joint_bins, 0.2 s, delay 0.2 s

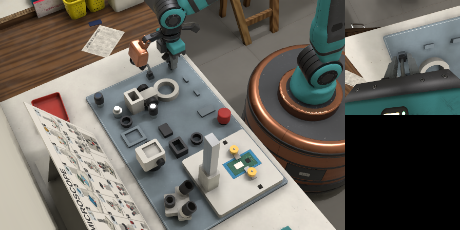R joints 18 2 112 0 65 -16, 622 -178 37, -1 0 -100, 2 100 0, 26. Camera 1164 743 1183, -30 -51 -80, -85 53 -2

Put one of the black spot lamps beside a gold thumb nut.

128 127 127 128 130 128 0
